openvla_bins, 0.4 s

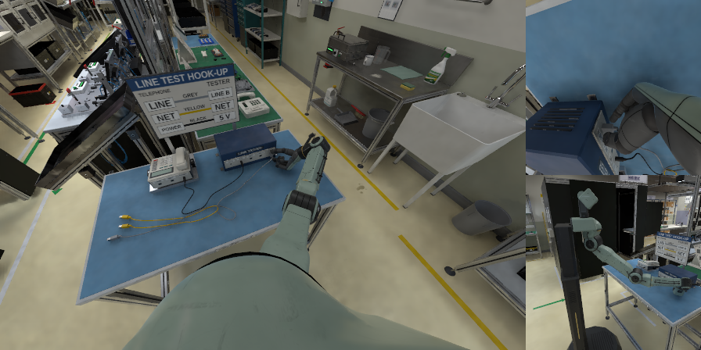R 58 -106 947, -91 -24 33, 6 72 69, 12, tips 19 34 148, 21 78 150, 8 51 85, -13 49 77. Base. Head -12 50. Camera 716, 0 -64 -77

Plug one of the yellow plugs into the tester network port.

132 129 127 128 128 128 24 128 129 128 128 128 128 128 127 130 128 128 128 128 128 128 128 128
